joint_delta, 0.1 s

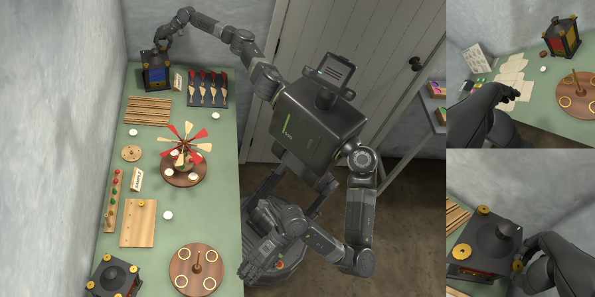R joints 113 123 -99 49 94 -58 -34, 24 -868 179, 1 0 -100, 72 -69 1, 15, tips 16 32 124, 24 63 125, 5 62 124, -10 40 63, -21 40 57. L joints 55 39 -37 116 43 -102 45, 482 203 287, 0 0 -100, -100 0 0, 96, tips 15 12 123, 21 -106 124, 4 -106 125, -13 -107 122, -28 -104 102. Torso joints 363. Base. Camera 939 374 1521, -45 -37 -81, -74 67 10

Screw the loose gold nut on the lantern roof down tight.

R460521485577433556695485t501520493i498490496m500492496r500500498l500500498 B500500500
